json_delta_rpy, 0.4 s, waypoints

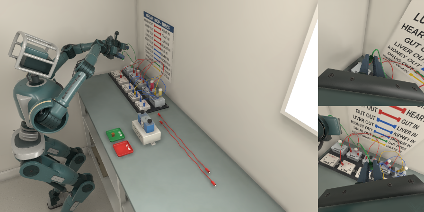R 589 196 288, 80 18 -57, 45 -81 38, 13. L 713 434 258, 76 48 -44, 53 -85 0, 13. Base. Camera 67 -1384 973, 38 74 -55, 89 -45 2

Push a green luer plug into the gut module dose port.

{"right": {"position": {"x": 30.8, "y": 14.1, "z": -124.5}, "rotation": {"roll": 25.3, "pitch": -5.5, "yaw": -11.1}, "grip": 0.00}, "left": {"position": {"x": 19.1, "y": 7.1, "z": -101.2}, "rotation": {"roll": 0.0, "pitch": 0.0, "yaw": -2.7}, "grip": 0.00}, "base": {"forward": -0.1, "left": 0.0, "turn_left": 0.0}}
